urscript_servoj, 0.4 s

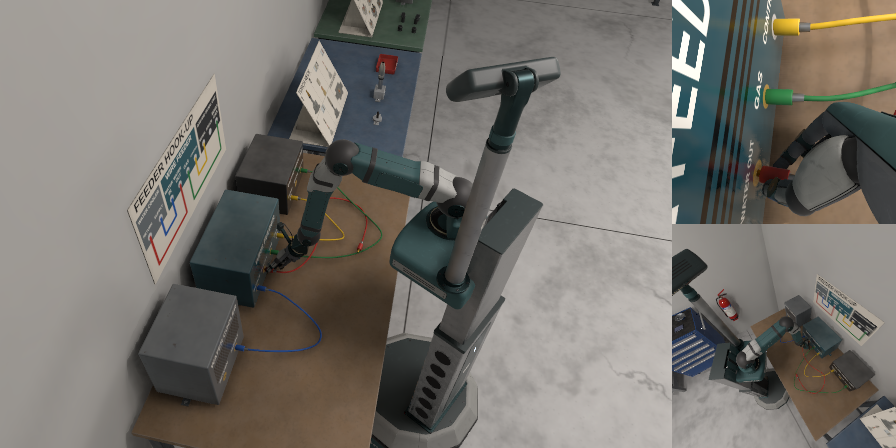R joints -32 68 103 -17 128, 523 304 910, 34 76 -55, 18 -63 -76, 2, tips 15 36 124, 16 60 125, 7 45 62. Torso joints 872. Base. Camera -339 1058 2438, 41 -52 -75, -76 -64 4
servoj([-0.5505, 1.1823, 1.7960, -0.2923, 2.2361])
rq_move(250)
set_thumb([0.015, 0.036, 0.124])
set_index([0.016, 0.060, 0.125])
set_middle([0.007, 0.045, 0.062])
set_torso([0.872])
set_base([0.000, 0.000, 0.0000])

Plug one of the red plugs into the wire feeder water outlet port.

servoj([-0.5534, 1.1936, 1.7570, -0.2889, 2.2294])
rq_move(255)
set_thumb([0.020, 0.066, 0.111])
set_index([0.022, 0.029, 0.109])
set_middle([0.007, 0.044, 0.063])
set_base([0.000, 0.000, 0.0003])
